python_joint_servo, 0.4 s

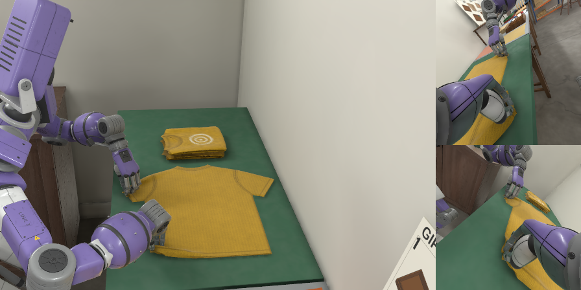R joints 88 59 -67 108 97 -60 -46, 454 -147 15, 0 2 -100, 9 100 2, 0, tips 16 45 121, 21 58 124, 4 56 124, -12 55 122. L joints 36 46 -13 136 62 -78 -15, 373 144 15, 0 -2 -100, -50 86 -2, 0, tips 16 -46 120, 21 -59 125, 4 -56 124, -12 -56 122. Torso joints 338. Base. Camera 450 -1241 985, 14 86 -50, 99 -14 4
right.servo_j([1.534, 1.021, -1.171, 1.890, 1.699, -1.044, -0.802])
right.gripper.move(0.000)
right.move_thumb(0.016, 0.045, 0.121)
right.move_index(0.021, 0.058, 0.124)
right.move_middle(0.004, 0.056, 0.124)
right.move_ring(-0.012, 0.055, 0.122)
left.servo_j([0.624, 0.807, -0.222, 2.371, 1.089, -1.369, -0.259])
left.gripper.move(0.000)
left.move_thumb(0.016, -0.046, 0.120)
left.move_index(0.021, -0.059, 0.125)
left.move_middle(0.004, -0.056, 0.124)
left.move_ring(-0.012, -0.056, 0.122)
torso.move(0.338)
base.move(0.000, 0.000, 0.000)

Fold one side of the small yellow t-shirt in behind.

right.servo_j([1.533, 1.020, -1.172, 1.889, 1.697, -1.043, -0.801])
right.move_thumb(0.019, 0.068, 0.109)
right.move_index(0.020, 0.039, 0.117)
right.move_middle(0.005, 0.048, 0.121)
right.move_ring(-0.012, 0.053, 0.122)
left.servo_j([0.629, 0.803, -0.230, 2.370, 1.082, -1.372, -0.257])
left.move_thumb(0.020, -0.068, 0.108)
left.move_index(0.020, -0.040, 0.117)
left.move_middle(0.005, -0.048, 0.121)
left.move_ring(-0.012, -0.054, 0.122)
